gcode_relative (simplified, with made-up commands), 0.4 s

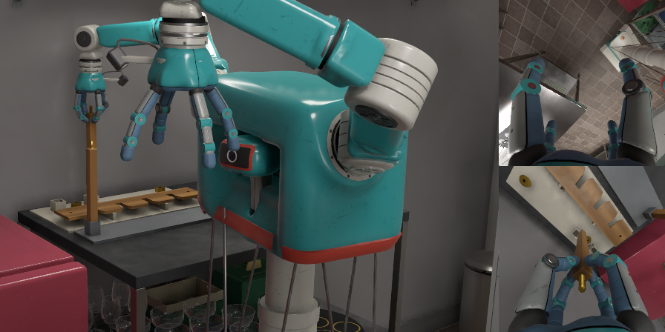R 140 -778 254, -1 0 -100, 98 19 -1, 14, tips 0 -13 121, 14 0 121, 0 14 121, -14 0 121. L 436 398 436, 0 0 -100, 0 -100 0, 126, tips 0 73 123, 73 0 123, 0 -73 123, -73 0 123. Base. Camera 878 1317 656, -49 -84 -23, -87 50 3

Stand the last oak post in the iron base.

T1 G91 G1 X19.4 Y79.6 Z30.6 A0.7 B-0.2 C2.2 S0.3
